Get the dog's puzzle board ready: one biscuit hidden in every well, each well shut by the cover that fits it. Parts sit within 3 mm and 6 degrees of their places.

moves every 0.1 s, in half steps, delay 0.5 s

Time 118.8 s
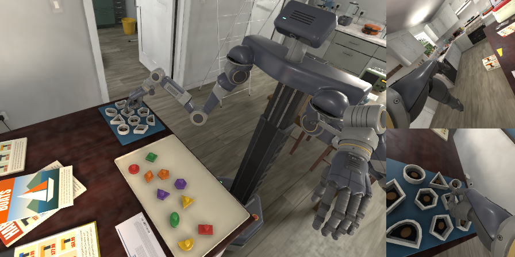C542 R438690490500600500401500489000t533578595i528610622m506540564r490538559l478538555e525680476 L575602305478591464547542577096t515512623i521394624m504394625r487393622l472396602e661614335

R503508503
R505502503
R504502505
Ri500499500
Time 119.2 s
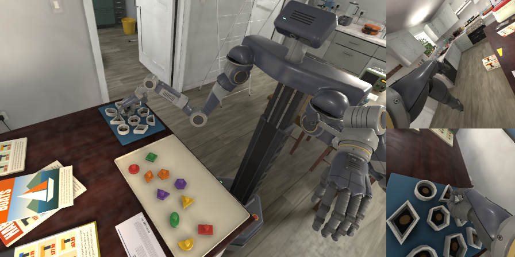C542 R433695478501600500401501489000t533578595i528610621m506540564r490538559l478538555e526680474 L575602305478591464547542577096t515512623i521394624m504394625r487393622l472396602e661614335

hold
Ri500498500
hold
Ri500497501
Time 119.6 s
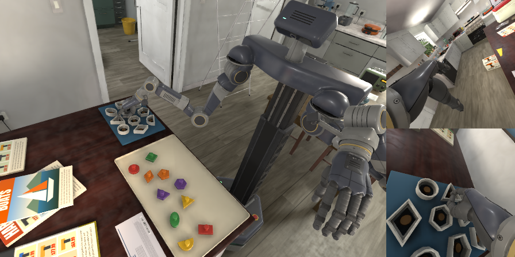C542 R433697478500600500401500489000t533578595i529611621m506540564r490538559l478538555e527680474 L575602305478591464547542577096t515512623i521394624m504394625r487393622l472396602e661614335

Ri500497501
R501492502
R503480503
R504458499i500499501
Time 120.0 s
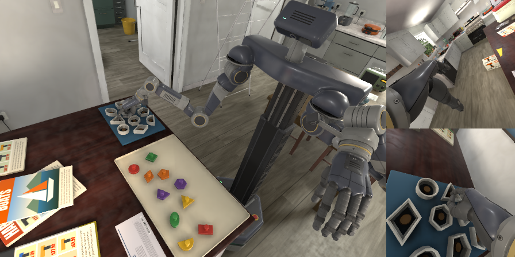C542 R433697479500600500401500489000t533578595i529611621m506540564r490538559l478538555e527680474 L575602305478591464547542577096t515512623i521394624m504394625r487393622l472396602e661614335

R508436493i500501500
R524434473i500502500
R544446451
R555468441
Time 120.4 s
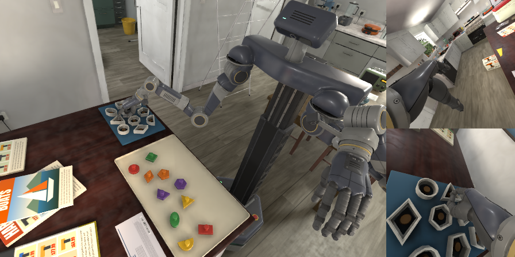C542 R434696479500600500401500489000t533578595i529608621m506540564r490538559l478538555e527680474 L575602305478591464547542577096t515512623i521394624m504394625r487393622l472396602e661614335

R553486443
R541496456
R526500472
R512502487
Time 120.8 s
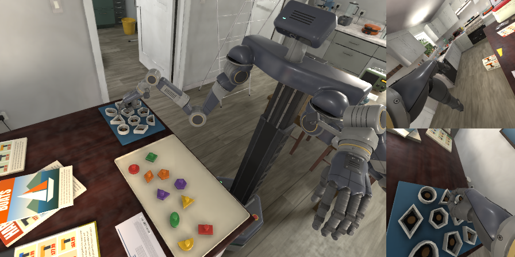C542 R439682473500600500401500489000t533578595i529610621m506540564r490538559l478538555e524678472 L575602305478591464547542577096t515512623i521394624m504394625r487393622l472396602e661614335

hold
R501498502
hold
hold
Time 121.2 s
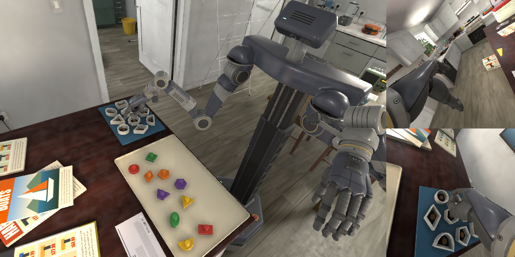C542 R448680462500600500401500489000t533578595i529610622m506540564r490538559l478538555e530681470 L575602305478591464547542577096t515512623i521394624m504394625r487393622l472396602e661614335

R495500510
R484500522
R469500540
R454502559
R449524563
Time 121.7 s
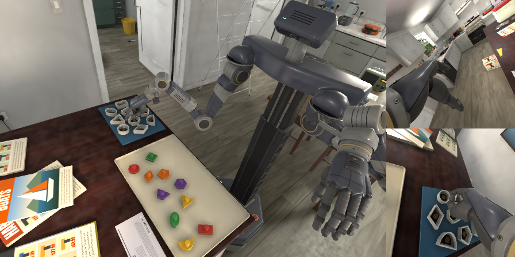C542 R448681462500600500401500489000t533578595i529610622m506540564r490538559l478538555e530681470 L575602305478591464547542577096t515512623i521394624m504394625r487393622l472396602e661614335

R454552559
R469564540
R489562518
R500544503
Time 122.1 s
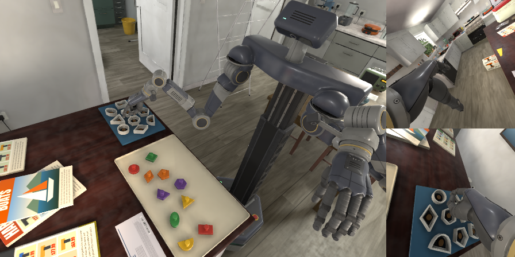C542 R443681468501600500401501489000t533578595i529610622m506540564r490538559l478538555e527680470 L575602305478591464547542577096t515512623i521394624m504394625r487393622l472396602e661614335

R503526500
R498510501
R495504504
R495502504
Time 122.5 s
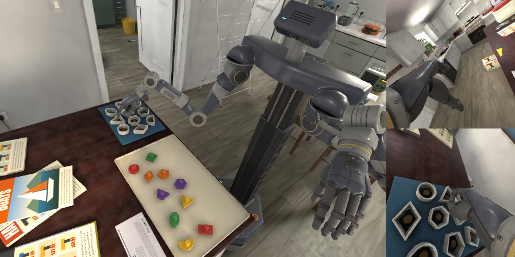C542 R434692478501600500401501489000t533578595i529610622m506540564r490538559l478538555e524679474 L575602305478591464547542577096t515512623i521394624m504394625r487393622l472396602e661614335

hold
R500494503
R501482502
R504458499
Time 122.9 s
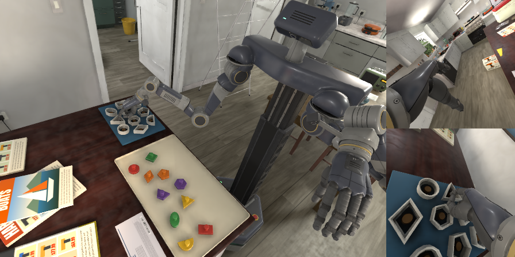C542 R434697478500600500401500489000t533578595i529611621m506540564r490538559l478538555e527680474 L575602305478591464547542577096t515512623i521394624m504394625r487393622l472396602e661614335

R508436493
R524434476
R546446452
R555466441
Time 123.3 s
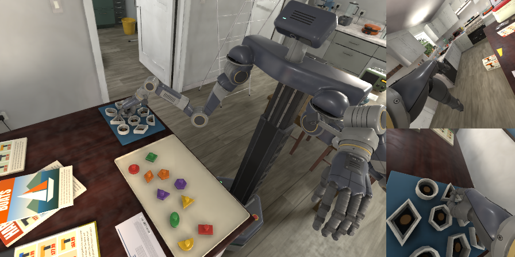C542 R433695479500600500401500489000t533578595i529610621m506540564r490538559l478538555e526680474 L575602305478591464547542577096t515512623i521394624m504394625r487393622l472396602e661614335

R553486443
R541498456
R526502472
R515500487
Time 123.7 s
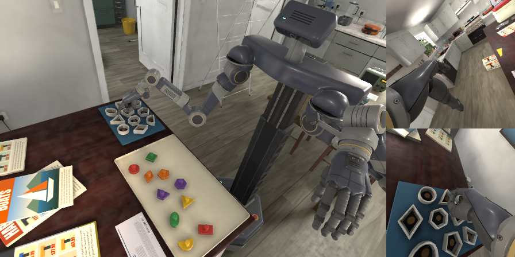C542 R439682473500600500401500489000t533578595i529610622m506540564r490538559l478538555e524678472 L575602305478591464547542577096t515512623i521394624m504394625r487393622l472396602e661614335

R506500498
hold
hold
hold
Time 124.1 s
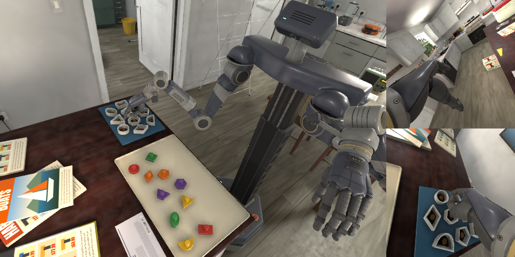C542 R447680463500600500401500489000t533578595i529610622m506540564r490538559l478538555e529681470 L575602305478591464547542577096t515512623i521394624m504394625r487393622l472396602e661614335

Rt500497504i499499500m500500501
Rt498481518i498498501m499499516
Rt491446532i496497502m499516546r500500502l500500501
Rt487430527i496496503m500544557r500502505l501500502
Rt486435512i497497502m501564543r500501505l501501504
Rt489455497m501553517r500501503
Rt494476495m501529501r500500502
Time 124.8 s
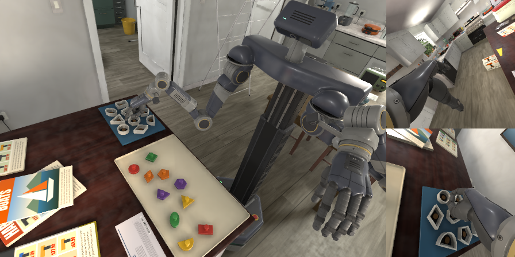C542 R448681462500600500401500489000t533578595i529610622m506540564r490538559l478538555e530681470 L575602305478591464547542577096t515512623i521394624m504394625r487393622l472396602e661614335

Rr500501501
Rr500501501l500500501
Rm500501500r500501501
R502494499t500511501i500492501m500491500
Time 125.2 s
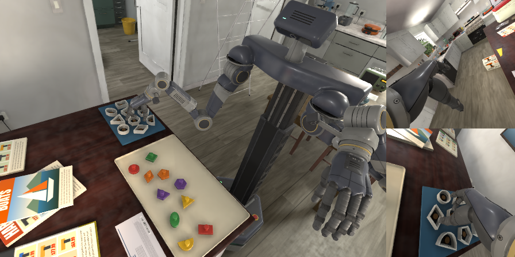C542 R448681462500600500401500489065t521511628i524606624m505577624r490539563l479538557e530681470 L575602305478591464547542577096t515512623i521394624m504394625r487393622l472396602e661614335

R506484492i500488501m500487500
R517480477498498501500t500513501i500487500m500488500
R533482453500494500500t500511500i500489500m500488500
R547488429500488500500t500511500i500488500m500488500
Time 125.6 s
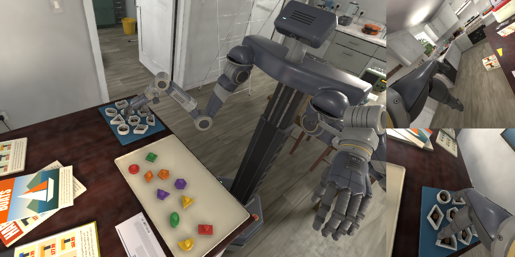C542 R448681462500600500401500489096t515488623i524606624m506606625r490540565l479539559e530681470 L575602305478591464547542577096t515512623i521394624m504394625r487393622l472396602e661614335

R558492412500482500500t500512500i500488500m500488500
R565494404500474500500t500512500i500488500m500488500
R568498401500466500500t500511500i500489500m500488500
R566500400499460498500t500509500i500495500m500495500
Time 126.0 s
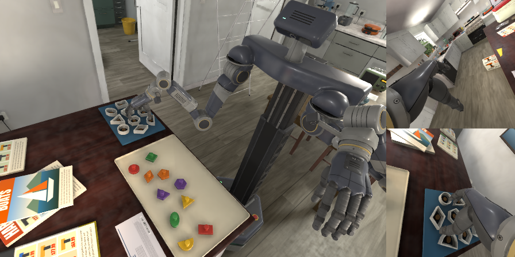C542 R451678458500600500401500488077t515501625i524592625m506593625r490540566l479539560e530681469 L575602305478591464547542577096t515512623i521394624m504394625r487393622l472396602e661614335

R566500400499456498500t500502500i500496500m500496500
R565500401499454498500t500502500
R565500401499454498500t500503499i500496499m500497499
R566498400500454500500t500502500i500499500m500499500
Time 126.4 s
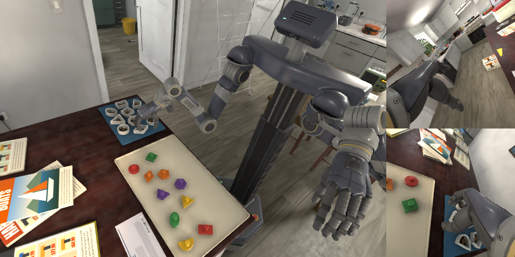C542 R466676435499600500405499468044t515517625i524576625m506576625r490540566l479539560e536683465 L575602305478591464547542577096t515512623i521394624m504394625r487393622l472396602e661614335

R566498400498456501500t500506499i500497500m500497500l500500499
R565498401497456500500t500499500i500501500m500500501l501500500
R565498401499454498500i500501500
R566498400500454500500
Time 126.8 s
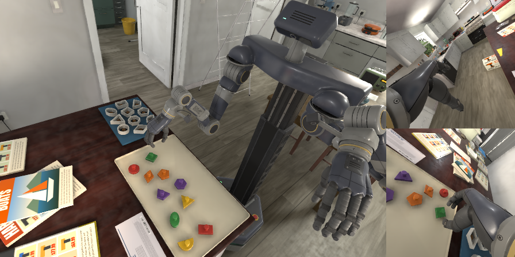C542 R481676412500600500422500438036t515521624i524571625m506572625r490540566l479539560e538682462 L575602305478591464547542577096t515512623i521394624m504394625r487393622l472396602e661614335

R566498400497456500500
R565498401497456500500
R565498401499454498500
R565500401499456498500
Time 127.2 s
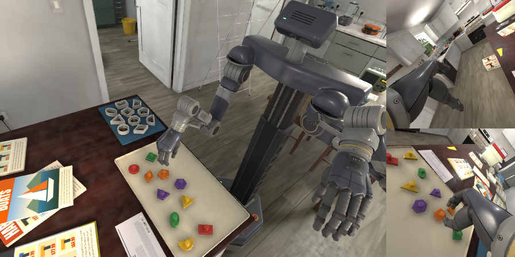C542 R496676389500600501448500414033t515523624i524571625m506571625r490540566l479539559e538680455 L575602305478591464547542577096t515512623i521394624m504394625r487393622l472396602e661614335

R565502401497460500500e505462442
R563508402497466500500
R562520403498474501500
R551536418498480501500
